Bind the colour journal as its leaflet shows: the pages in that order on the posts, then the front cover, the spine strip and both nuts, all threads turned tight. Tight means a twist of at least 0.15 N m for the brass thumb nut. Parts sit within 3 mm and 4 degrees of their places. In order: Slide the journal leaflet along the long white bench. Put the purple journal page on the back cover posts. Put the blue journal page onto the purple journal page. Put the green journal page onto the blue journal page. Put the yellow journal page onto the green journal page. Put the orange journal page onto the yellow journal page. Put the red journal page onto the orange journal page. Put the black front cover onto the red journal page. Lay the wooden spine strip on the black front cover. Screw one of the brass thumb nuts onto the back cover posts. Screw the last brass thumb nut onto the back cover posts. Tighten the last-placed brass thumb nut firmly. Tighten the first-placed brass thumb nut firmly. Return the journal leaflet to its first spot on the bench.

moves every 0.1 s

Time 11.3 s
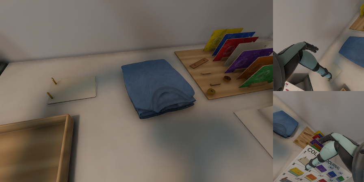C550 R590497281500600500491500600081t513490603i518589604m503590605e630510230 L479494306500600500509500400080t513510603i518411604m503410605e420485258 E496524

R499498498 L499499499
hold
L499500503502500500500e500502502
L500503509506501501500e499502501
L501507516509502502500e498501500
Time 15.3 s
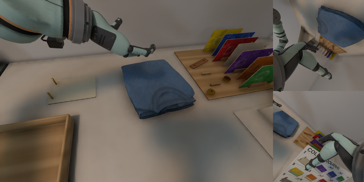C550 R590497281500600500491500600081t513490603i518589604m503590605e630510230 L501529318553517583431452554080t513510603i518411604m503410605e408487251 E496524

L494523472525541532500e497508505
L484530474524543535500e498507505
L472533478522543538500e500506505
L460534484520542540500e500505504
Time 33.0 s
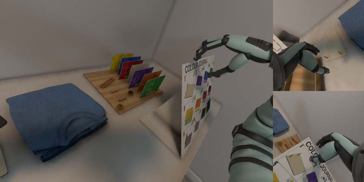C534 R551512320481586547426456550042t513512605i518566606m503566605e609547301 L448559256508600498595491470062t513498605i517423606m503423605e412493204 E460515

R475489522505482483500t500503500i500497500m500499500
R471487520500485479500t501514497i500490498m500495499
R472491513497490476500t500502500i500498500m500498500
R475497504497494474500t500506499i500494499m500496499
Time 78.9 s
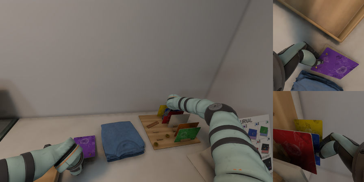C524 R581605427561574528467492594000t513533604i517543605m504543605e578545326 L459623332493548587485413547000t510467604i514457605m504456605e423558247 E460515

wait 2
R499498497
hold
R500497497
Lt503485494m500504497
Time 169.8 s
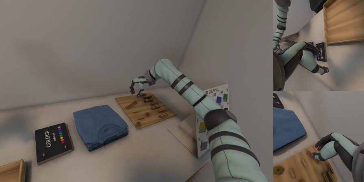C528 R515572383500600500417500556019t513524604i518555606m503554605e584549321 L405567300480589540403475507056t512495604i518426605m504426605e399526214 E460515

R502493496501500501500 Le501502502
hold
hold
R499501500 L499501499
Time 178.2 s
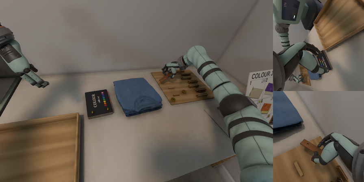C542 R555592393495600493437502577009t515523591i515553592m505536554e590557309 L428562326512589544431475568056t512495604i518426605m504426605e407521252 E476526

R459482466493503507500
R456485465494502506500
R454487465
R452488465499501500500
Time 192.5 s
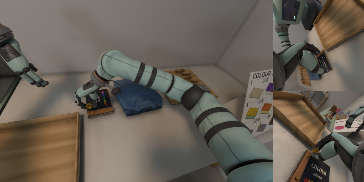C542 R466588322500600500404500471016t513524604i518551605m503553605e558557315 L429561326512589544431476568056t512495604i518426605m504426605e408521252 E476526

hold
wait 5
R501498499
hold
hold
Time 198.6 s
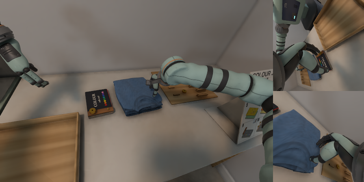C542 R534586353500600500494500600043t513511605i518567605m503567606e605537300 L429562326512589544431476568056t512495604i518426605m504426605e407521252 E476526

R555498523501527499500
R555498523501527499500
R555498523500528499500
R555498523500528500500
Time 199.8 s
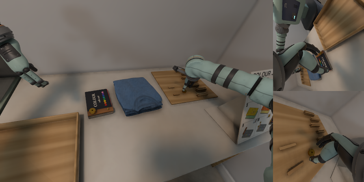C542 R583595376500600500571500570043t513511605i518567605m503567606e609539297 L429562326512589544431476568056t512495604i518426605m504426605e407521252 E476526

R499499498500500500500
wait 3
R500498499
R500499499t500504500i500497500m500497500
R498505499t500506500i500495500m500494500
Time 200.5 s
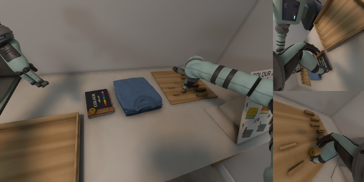C542 R583596376500600500571500570042t513512605i518567605m503567606e609539297 L429562326512589544431476568056t512495604i518426605m504426605e407521252 E476526

R497510499
R498509499t500505500i500495500m500494500
R499505499t500504500i500495500m500494500
R500501499t500504500i500495500m500494500
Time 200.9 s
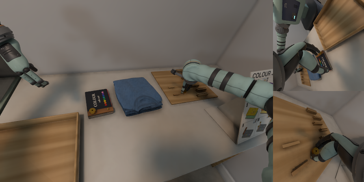C542 R582600376500600500571500570029t513518605i518560605m503559606e608541298 L429562326512589544431476568056t512495604i518426605m504426605e407521252 E476526

Rt500504500i500495500m500494500
Rt500504500i500495500m500494500
Rt500505500i500495500m500494500
Rt499500500i500495500m500499499
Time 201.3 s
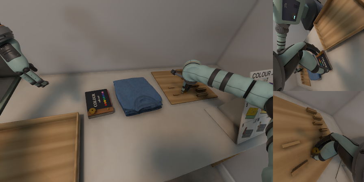C542 R582600376500600500571500570021t513521605i518555605m503554606e608541298 L429562326512589544431476568056t512495604i518426605m504426605e407521252 E476526

Ri500495500
Rt500506498i500497499m500496498
Rt501513497i499496498m500494499
Rt502514497i499496498
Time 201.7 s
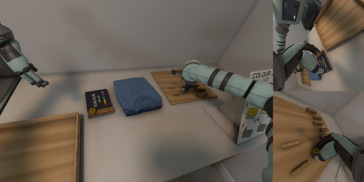C542 R582600376500600500571500570019t512521605i518552605m503553605e608541298 L429562326512589544431476568056t512495604i518426605m504426605e407521252 E476526

Ri499495498
Rt501511497i500494498m501495498
hold
R499498498
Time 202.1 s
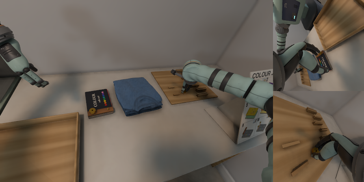C542 R582600376500600500571500570018t514522604i518553605m503552606e608541298 L429562326512589544431476568056t512495604i518426605m504426605e407521252 E476526

R498498498
hold
hold
Rt500512497m500495498
Ri499493498
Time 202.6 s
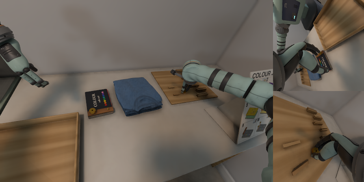C542 R582600376500600500571500570018t513522604i518553605m503552606e608541298 L429562326512589544431476568056t512495604i518426605m504426605e407521252 E476526

R500494499t500513497m500494498
R500486499
R495478497500498500500
R487472493500493500500i500492498m501494497
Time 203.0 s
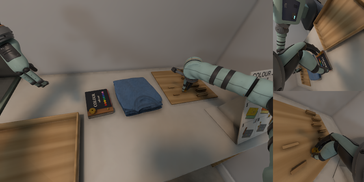C542 R582597376500600500571500571017t513523604i517553605m503552606e609539297 L429562326512589544431476568056t512495604i518426605m504426605e407521252 E476526

R476474488500486500500t500514496e501489498
R463483483500479500500i500491497m501493497e501491498
R454490479500474500500t500515495
R449494477500471500500
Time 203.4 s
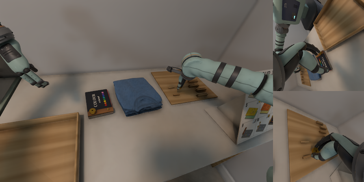C542 R567588369501600501546499589017t513522604i518553605m504552605e610535296 L429562326512589544431476568056t512495604i518426605m504426605e407521252 E476526

R448495477499470501500
R448496477499470501500
R448495476500470501500
R448496476500470501500
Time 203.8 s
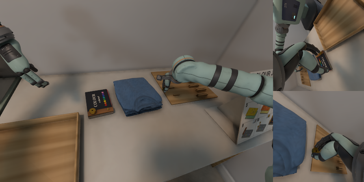C542 R544587359501600501503499600017t513522604i518553605m504552605e609536297 L429562326512589544431476568056t512495604i518426605m504426605e407521252 E476526

R448496477499470500500
R447496477499470500500
R447495476500470501500
R448495476500470501500
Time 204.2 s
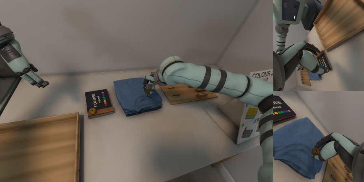C542 R525586350501600500464500593017t513522604i518553605m504552605e603540302 L429562326512589544431476568056t512495604i518426605m504426605e407521252 E476526

R448496476499470501500e475511517
R447496477499469501500
R448495477500470501500
R448496476500470501500
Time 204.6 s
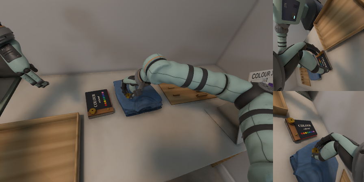C542 R500585339501600500423500564017t513522604i518553605m504552605e591545309 L429562326512589544431476568056t512495604i518426605m504426605e407521252 E476526

R451498478500472501500
R458502481500476501500
R470506485500482501500
R484510491500490501500
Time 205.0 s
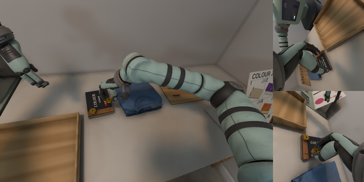C542 R482586330500600500406500533017t513522604i518553605m504552605e577550314 L429562326512589544431476568056t512495604i518426605m504426605e408521252 E476526

R494508496t502515496
R499503499
hold
hold
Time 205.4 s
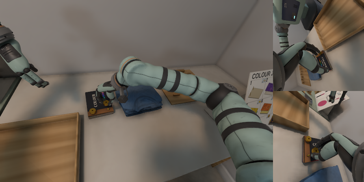C542 R481589330500600500405500530017t514522604i518553605m504552605e576552314 L429562326512589544431476568056t512495604i518426605m504426605e407521252 E476526

hold
hold
R502501498
R503504498501500499500
R503506498
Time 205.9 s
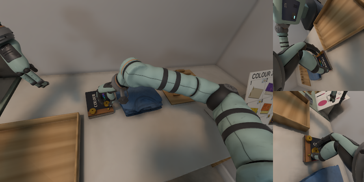C542 R481590330500600501405500530017t514522604i518553605m504551605e577553314 L429562326512589544431476568056t512495604i518426605m504426605e408521252 E476526

R503507498501500499500
R503507498502500500500
R503506499t500515496i499492498m500493496
R502504499
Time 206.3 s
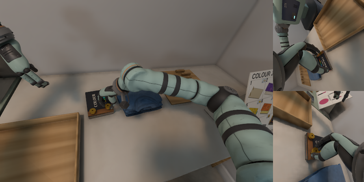C542 R482593329500600503405500530017t514522604i518553605m504551605e578555313 L429562326512589544431476568056t512495604i518426605m504426605e408521252 E476526

R501504499
R500504499
R500503499500502499500
R500501499500508500500
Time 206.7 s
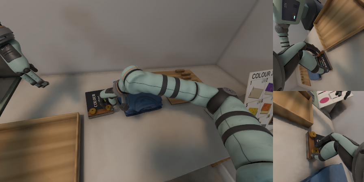C542 R483596329501600503405500531017t514522604i517553605m503551604e578556313 L429562326512589544431476568056t512495604i518426605m504426605e408521252 E476526

R500500499500514500500
R500500499500520500500
R500499499501524500500
R500499499501526500500
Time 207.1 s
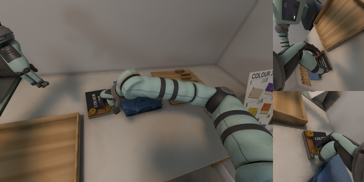C542 R483596330501600502418500557017t513522604i517553605m503551605e576555314 L429562326512589544431476568056t512495604i518426605m504426605e408521252 E476526

R500499499500525500500
R500499498500520500500
R500499498500514499500
R500499499500508500500
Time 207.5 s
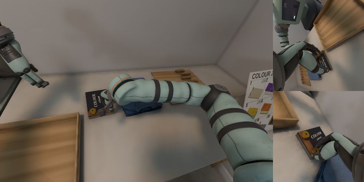C542 R483596330502600502437500577017t513522604i517553605m503552605e571555315 L429562326512589544431476568056t512495604i518426605m504426605e408521252 E476526

hold
hold
R500498499t501512497i500494498m500495498 L504507504502493496500
Rt500504499i500498499m500498499 L509515509504485491500
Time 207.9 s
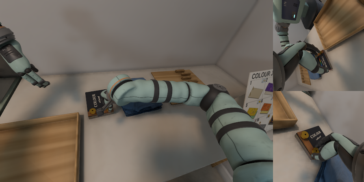C542 R482596330502600502440500580017t513522604i518553605m503552605e571555315 L429563327512588545428476565056t512495604i518426605m504426605e406523252 E476526

Rt500499500i500501500m500501500 L513519510504479487500
R500498499500497499500t500499500 L517519510502476486500
R500498498500482499500t500498500i500502500m500502500 L521519509499475486500
R501498498500465500500t500498500i500503500m500503500 L523518507495475487500
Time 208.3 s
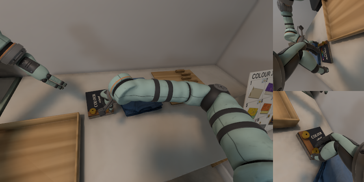C542 R483596329503600502431501573021t513520604i518554605m503553605e573555315 L436572332511585551407491536056t512495604i518426605m504426605e401533249 E476526

R501498499500458501500t500498500i500503500 L524515506492475488500
R501499500499456501500t500499500 L524512505489475489500
R502500500498456501500t500501500i500502500m500503500 L523511505487476490500
R502501499497460502500i500502500 L522510505486477490500
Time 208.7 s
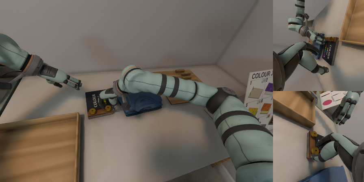C542 R483597329501600502401501516025t512519604i518557605m503556605e578556313 L446579335508591541400509499056t512495604i518426605m504426605e400538250 E476526

R501500499498475502500 L521508506484478490500
R500499499499491501500 L520507507483479491500
L519505507482480491500
L517504507481480491500
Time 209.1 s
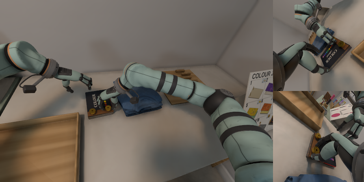C542 R483597329499600500400499494026t513520604i518559605m503558605e577558313 L455583338512597519408518464056t512495604i518426605m504426605e406540254 E476526

L516504508480481492500
L515504509480481493500
L514503509480482493500
L513505509481483493500
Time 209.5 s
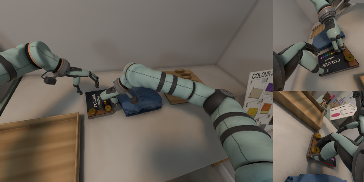C542 R483597329499600500400499494026t513520604i518559605m503558605e577558313 L461585342521598496423514438056t512495604i518426605m504426605e416540261 E476526

L510511506484486495500
L507517503489490497500
L504521501494494498500
L501522499
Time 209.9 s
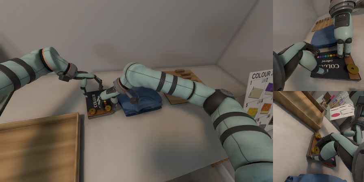C542 R483597329499600500400499494026t513520604i518559605m503558605e576558313 L465591344530593480436504423056t512495604i518426605m504426605e425544265 E476526

L500517498
L500510497
hold
hold
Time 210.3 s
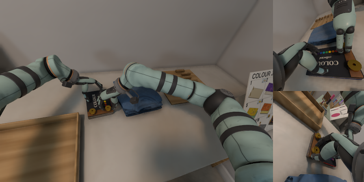C542 R483597329499600500400499494026t513520604i518559605m503558605e577558313 L465598345531593479437503422056t512495604i518426605m504426605e426548265 E476526

hold
hold
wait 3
L500500497
L500504497
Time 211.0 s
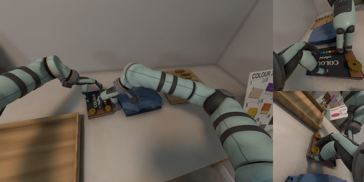C542 R483597329499600500400499494026t513520604i518559605m503558605e577558313 L465599345531593479437503422056t512495604i518426605m504426605e426548265 E476526

L500507497
L500509497
L500511497
L500513497
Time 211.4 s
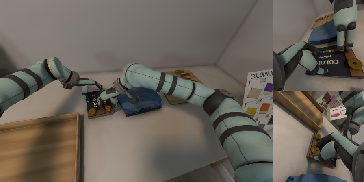C542 R483597330499600500400499494026t513520604i518559605m503558605e576558314 L465600346531593480437504422056t513495604i518426605m505426604e428549266 E476526

Lm498500501
L501513497t499500501m498501501
L501513497
Lm497501502
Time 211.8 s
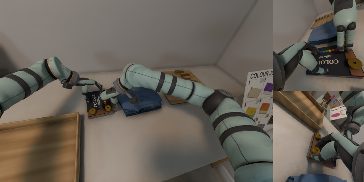C542 R482597330499600500400499494026t513520604i518559605m503558605e576558314 L464600346530593480437504422056t514494604i518426605m505425604e428550267 E476526

hold
R502498498 L501514497t498501501
R506498494 Lm496502502
R505499502500500499500 L501514497
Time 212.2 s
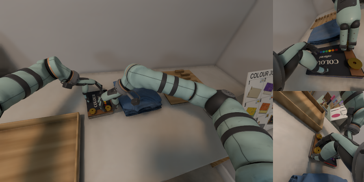C542 R484597329499600500400499494028t513520604i518559605m503561606e577558314 L464600346530593480437504423055t513494605i518426605m504426605e429550267 E476526

R500499520m501498500 L501513497
R493500526 Lt500498500i500503500m499502501
R488500516 Lt501491499i499507500m500504500
R488498496 Lt501484499i499511500m500506500
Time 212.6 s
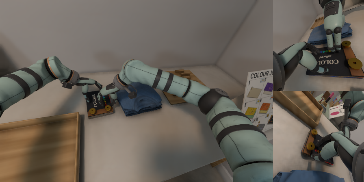C542 R481597335500600499400500494026t513520604i518559605m504558605e572558315 L464599346530593480437504423053t514494605i518430605m505426605e428549267 E476526

R492498476 L501512497t500483498i500510499m499507500
R499499469 Lt499487499i500503499m498506500
R507499471 Lt499492500i500497500m498505501
R511499486t506507500 Lt498499500i500494501m498503501
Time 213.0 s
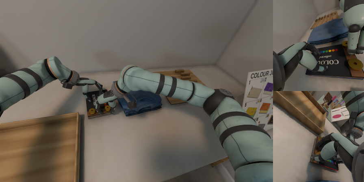C542 R482597324500600501400500494027t512519605i518559605m504558605e576558314 L465600346531593480437504422044t515487604i517435605m505426604e428549267 E476526

R511499507t502503500 Lt498502500i500494500m498502501
R507500523t501501500 L501512497t497504500i500496500m498502501
R500500532 L500513497i500497500
R493500529500500500500 Lt497505500i500497500m499501501
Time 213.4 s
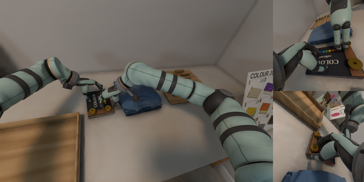C542 R484597334500600500400500494027t513520605i518561606m504559606e576558314 L465600346531593480437505422047t516487604i517429605m505426604e428550267 E476526

R488500515
R488499495 Lt497506501
R492499476 Lm498500502
R499499470
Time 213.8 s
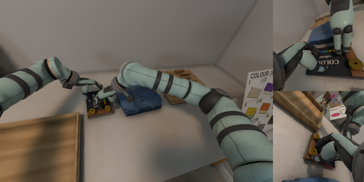C542 R480597329500600500400500494031t508515605i518559605m504558605e573558315 L465600346531593480437504422048t516488604i518428605m506427604e428550267 E476526

R506499471
R510499486t504506500 Li500499500
R511500507t501502500 Lt497506500
R507500523
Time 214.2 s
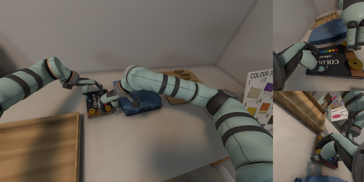C542 R484597326500600501400500494026t513520605i518559605m504559605e578558314 L465600346531593480437504422048t516487604i518427605m505426604e428550267 E476526

R500500532
R493500529m499496499
R488500515
R488500495
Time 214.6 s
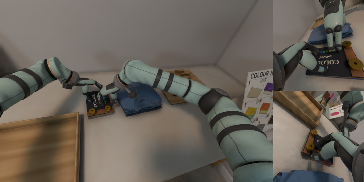C542 R481597336500600500400500493026t513520605i518559605m503559605e573558315 L465600346531593480437504422048t516488604i518427605m505427604e428550267 E476526

R492499477
R499499470
R506500471
R510500486t504506499
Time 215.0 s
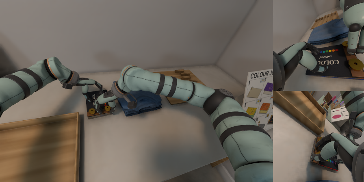C542 R482597324500600501400500494027t512519605i518559605m503559605e576558314 L465600346531593480437504422049t516488604i518427605m505427604e428550267 E476526

R511499507t501502500
R507500523
R500500532
R493500529
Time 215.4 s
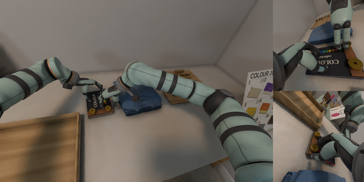C542 R484597332500600500400499493028t513520605i518562606m503560606e576558314 L465600346531593480437505422048t516488604i518427605m505426604e428550267 E476526

R488500515
R487500495
R492500477 L500513496
R499499470
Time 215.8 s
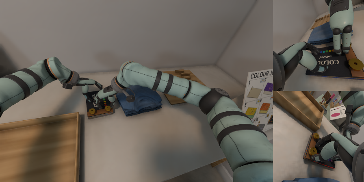C542 R480597330500600501400500494030t508516605i518559605m503559605e573558315 L465600346531593480437505422049t516489604i518427605m505427604e428550266 E476526

R506500471
R510500485t505506499
R511499507t502502499
R507500523t500501500
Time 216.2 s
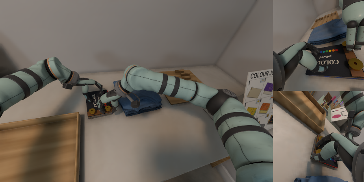C542 R484597327499600500400499494027t513521604i518559605m503561606e578557314 L465600346531593480437505422048t516488604i518427605m505427604e428550267 E476526

R500501532
R493501529m500496499
R489500515
R488499495
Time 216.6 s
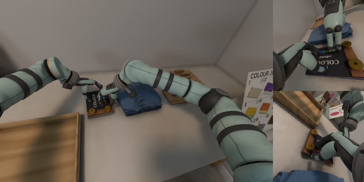C542 R481597335500600500400500494026t513520605i518559605m503559605e573558315 L465600346531593480437505422049t516488604i518427605m505427604e428550266 E476526

R491499477
R496499475
R498500485
Rt506506499
